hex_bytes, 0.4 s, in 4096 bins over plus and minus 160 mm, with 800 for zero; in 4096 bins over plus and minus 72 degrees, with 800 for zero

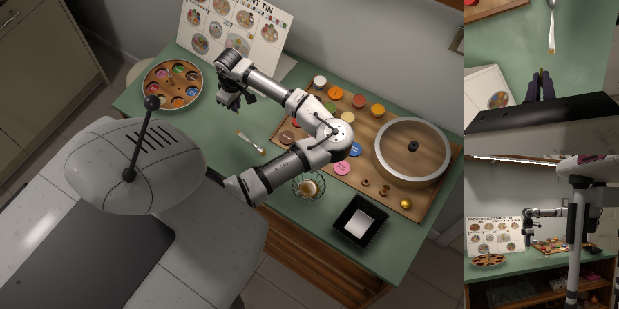R -95 1217 771, 1 100 0, -58 0 -81, 7. Base. Camera 1312, -8 89 44, 100 9 0

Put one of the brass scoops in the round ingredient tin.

33B840814800800800FFF800800800
